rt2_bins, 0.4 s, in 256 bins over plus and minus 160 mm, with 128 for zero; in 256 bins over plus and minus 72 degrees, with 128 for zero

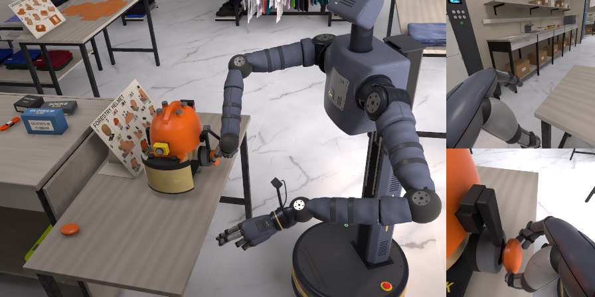R 542 -206 92, 45 -28 -85, -61 -79 -6, 50, tips 15 13 125, 24 80 125, 6 76 125, -10 41 63, -22 40 57. L 599 342 197, 56 -39 -74, -82 -41 -40, 88, tips 15 4 125, 24 -98 126, 7 -99 125, -10 -40 66, -21 -39 59. Base. Camera 749 1227 1163, -13 -80 -58, -97 23 -9

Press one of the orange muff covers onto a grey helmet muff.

0 129 125 128 128 126 130 162 129 130 128 128 128 128 128 127 128 128 128 128 129 127 129 128 128 128 128 128 128 20 128 128 128 128 128 128 128 128 128 128 128 128 128 128 128 128 128 128
